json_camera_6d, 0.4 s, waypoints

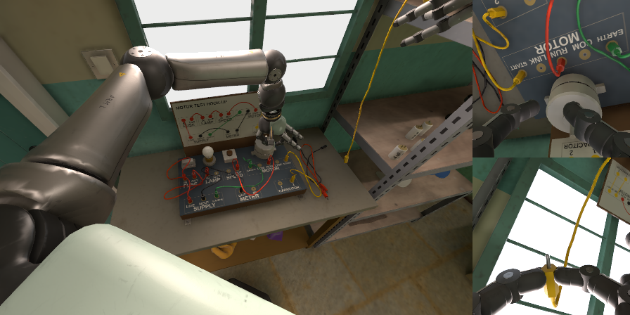R 410 -316 395, -29 -17 94, -73 68 -10, 6, tips 0 -14 129, 23 77 145, 0 10 131, -23 76 145. L 139 -57 715, 18 53 83, -96 -8 25, 22, tips 0 21 145, 23 -98 133, 0 -19 146, -23 -103 129. Base. Head 22 50. Camera 684, 0 -64 -77
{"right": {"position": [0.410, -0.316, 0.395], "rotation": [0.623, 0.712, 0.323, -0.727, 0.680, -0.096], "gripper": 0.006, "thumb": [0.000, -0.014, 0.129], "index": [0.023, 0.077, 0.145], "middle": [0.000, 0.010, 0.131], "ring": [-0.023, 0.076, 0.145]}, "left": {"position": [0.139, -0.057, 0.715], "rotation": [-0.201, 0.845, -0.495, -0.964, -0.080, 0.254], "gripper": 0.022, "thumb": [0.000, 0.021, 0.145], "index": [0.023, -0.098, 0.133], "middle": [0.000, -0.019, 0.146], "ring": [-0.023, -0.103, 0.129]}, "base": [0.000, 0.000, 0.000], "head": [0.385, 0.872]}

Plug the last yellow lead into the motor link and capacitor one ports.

{"right": {"position": [0.410, -0.316, 0.395], "rotation": [0.623, 0.712, 0.323, -0.727, 0.680, -0.096], "gripper": 0.000, "thumb": [0.000, -0.006, 0.125], "index": [0.023, 0.076, 0.145], "middle": [0.000, -0.003, 0.123], "ring": [-0.023, 0.076, 0.145]}, "left": {"position": [0.139, -0.057, 0.715], "rotation": [-0.201, 0.845, -0.495, -0.964, -0.080, 0.254], "gripper": 0.022, "thumb": [0.000, 0.021, 0.145], "index": [0.023, -0.102, 0.129], "middle": [0.000, -0.019, 0.146], "ring": [-0.023, -0.102, 0.130]}, "base": [0.000, 0.000, 0.000], "head": [0.385, 0.872]}
